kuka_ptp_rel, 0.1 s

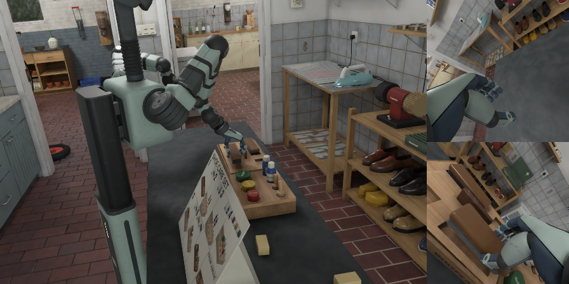R joints 128 -10 41 134 58 19 65, 390 -111 123, -1 0 -100, 91 -40 -1, 37, tips 13 12 105, 18 61 105, 4 61 105, -10 60 102. L joints 148 66 33 136 65 23 -15, 423 322 203, 0 0 -100, -97 -26 0, 41, tips 13 -13 105, 17 -66 105, 3 -66 106, -10 -66 102. Torso joints 769. Base. Camera -365 -1191 728, 48 79 -39, 84 -54 -8

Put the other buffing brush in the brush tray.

R: PTP_REL {A1 -0.31, A2 0.10, A3 -0.34, A4 -0.10, A5 -0.21, A6 0.56, A7 -0.65}
R: GRIP(22.0)
L: PTP_REL {A1 -0.03, A2 -0.05, A3 0.01, A4 -0.01, A5 -0.01, A6 -0.01, A7 0.03}
L: GRIP(41.0)
